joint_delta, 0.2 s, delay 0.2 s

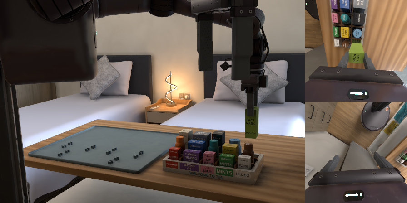R joints 26 134 -15 135 -70 39 126, 290 -386 404, 0 0 -100, 0 100 0, 110. L joints 96 15 -119 52 -70 21 91, 628 170 198, 1 0 -100, 63 78 0, 43. Torso joints 880. Base. Camera 105 -828 448, 19 96 -19, 98 -20 -4

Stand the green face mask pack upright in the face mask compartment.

R499500501500500500500500 L485495499488508495503497 B500500500
